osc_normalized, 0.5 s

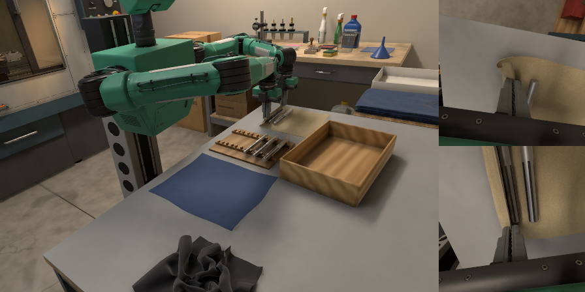R 409 269 40, 0 -1 -100, 99 -11 0, 3. L 427 444 41, 1 0 -100, 99 -11 0, 2. Base. Camera 799 -794 514, -45 76 -48, 87 48 -6

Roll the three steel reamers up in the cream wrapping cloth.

[0.114, -0.014, 0.000, 0.000, 0.000, 0.000, 0.93, 0.116, -0.014, 0.001, 0.000, 0.000, 0.000, 0.97, 0.000, 0.000, 0.000]
